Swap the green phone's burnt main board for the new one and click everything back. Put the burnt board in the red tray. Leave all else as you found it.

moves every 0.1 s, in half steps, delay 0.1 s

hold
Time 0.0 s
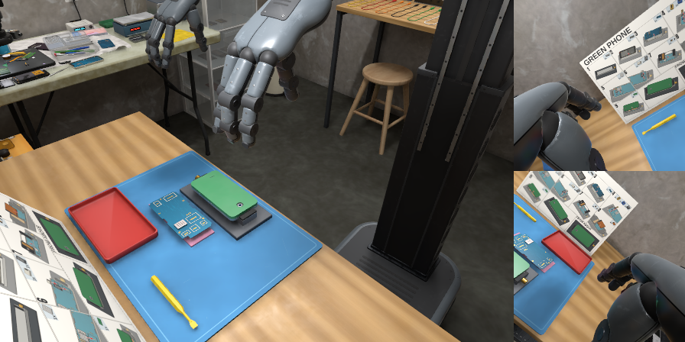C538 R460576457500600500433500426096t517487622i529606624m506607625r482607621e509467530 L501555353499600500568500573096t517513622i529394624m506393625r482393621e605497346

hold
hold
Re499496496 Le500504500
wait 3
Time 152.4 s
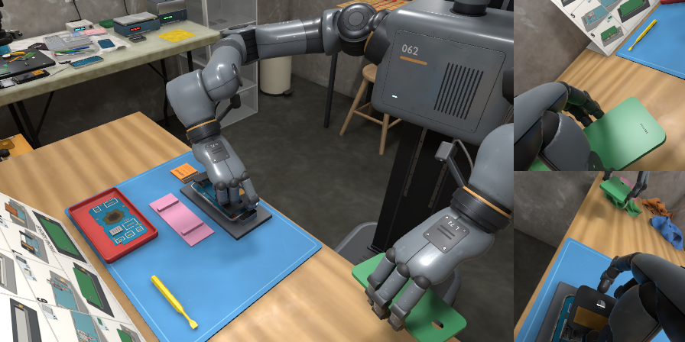C538 R489626391507600504553500416030t516515609i527578610m506545563r486543557e491585493 L549611327500600501589500546068t517494624i528410625m506410625r484410621e660569336

Li502507501m499505500r498502500
Li502507501m499505500r498502500
Li502507500m499505500r498502500
Li502507500m499504500r498502500
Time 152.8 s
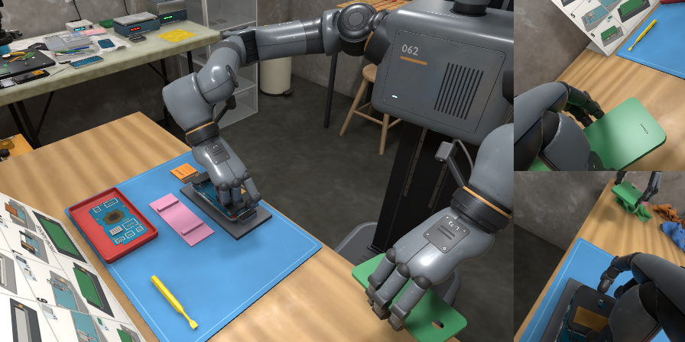C538 R489627392507600506556500417030t516515609i527578610m506545563r486543557e491585493 L549611327500600501589500546068t517494624i528410625m506410625r484410621e660569336

R498506499502502497500 Li502507500m499504500r498502500
R498512499503502495500 Li502507500m499504499r498502500
R500516500505502496500 Li502507500m499505499r498502500
R499514502 Li502507501m499504500r498502500
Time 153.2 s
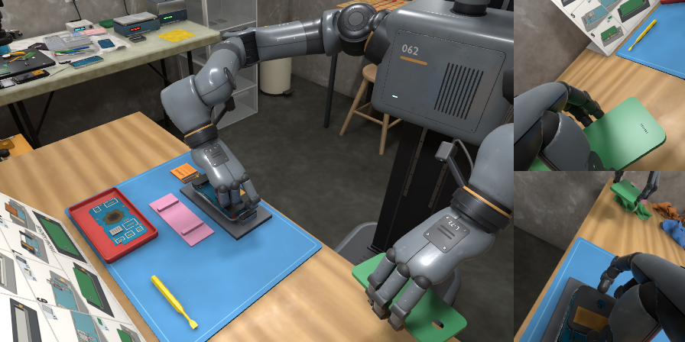C538 R489628391510599507555500417030t516515609i527578610m506545563r486543557e491586492 L549611327500600501589500546068t517494624i528410625m506410625r484410621e660569336

R500510500500500500500 Li502507500m499504500r498502500
R502508501 Li502507500m499504500r498502500
Li502507501m499505500r498502500
Li502507501m499505500r498502500
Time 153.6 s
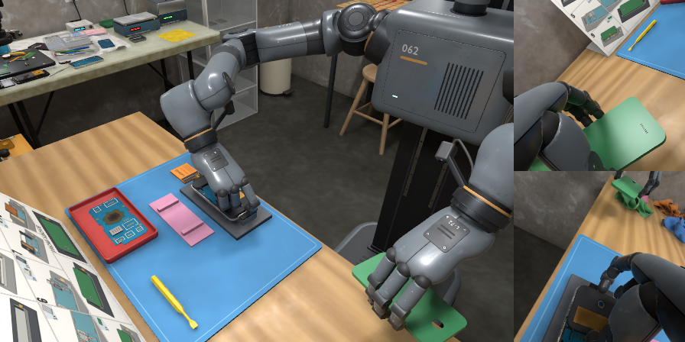C538 R489630392510599508555501417030t516515609i527578610m506545563r486543557e491586492 L549611328500600500589500546068t517494624i528410625m506410625r484410621e660569336

Li502507501m499505500r498502500
Li502507500m499504500r498502500
Rt502508499i499492498 Li502507500m498504500r498502500
Rt501502500i500498500 Li502507500m498504500r498502501
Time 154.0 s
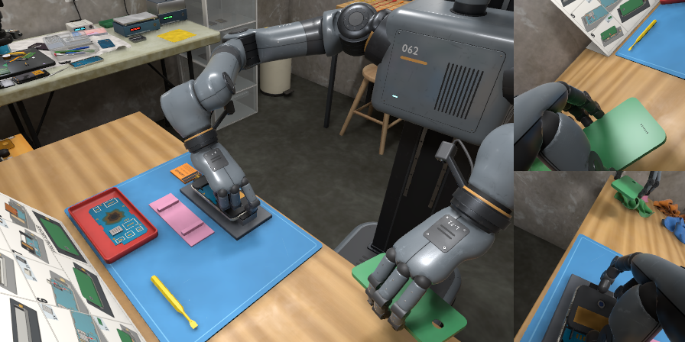C538 R489630392510599508555501417030t517515609i527578610m506545563r486543557e491586492 L549611328500600500589500546068t517494624i527410625m506410625r484410621e660569336

R500502500t500499501i500501501 Li502507500m498505499r498502501
R500500500t500499502i500502503 Li502507500m498505499r498502500
R500498500t500499502 Li502507501m498504500r498501500
R502492501t500499502 Li502507500m499504500r498501500
